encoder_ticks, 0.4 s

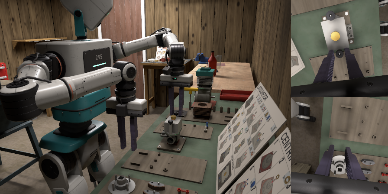R joints 80 54 -78 121 -93 96 -25, 385 -215 95, 0 0 -100, 100 3 0, 29. L joints 107 22 -106 91 -75 80 154, 473 73 129, 0 0 -100, -100 4 0, 28. Torso joints 394. Base. Camera 732 -863 480, -38 88 -28, 92 39 -3
2961,2662,1156,3425,988,3141,1761,29,3261,2294,843,3086,1199,2960,3798,28,394,0,0,2048

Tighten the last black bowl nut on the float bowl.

2961,2662,1156,3425,988,3141,1761,29,3266,2290,836,3081,1207,2958,3921,9,394,0,0,2048
